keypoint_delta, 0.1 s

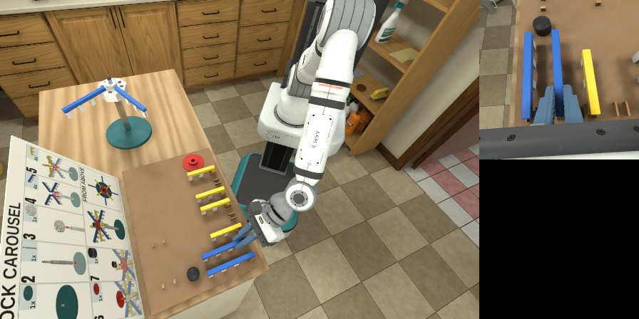R 57 676 234, -59 76 -27, -41 0 91, 11. Base. Camera 1605, 7 80 60, 100 -9 0

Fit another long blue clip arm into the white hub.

R500488500495501510504501490 B500500500
